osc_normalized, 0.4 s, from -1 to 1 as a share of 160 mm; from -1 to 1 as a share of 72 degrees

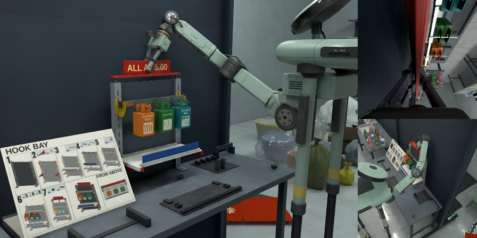R 758 319 496, 0 53 -85, -100 -1 -1, 5. Base. Camera -479 1303 575, 71 -67 -19, -69 -73 0

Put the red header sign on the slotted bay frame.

[-0.002, 0.005, -0.067, 0.000, 0.000, 0.000, 0.99, 0.000, 0.000, 0.000]
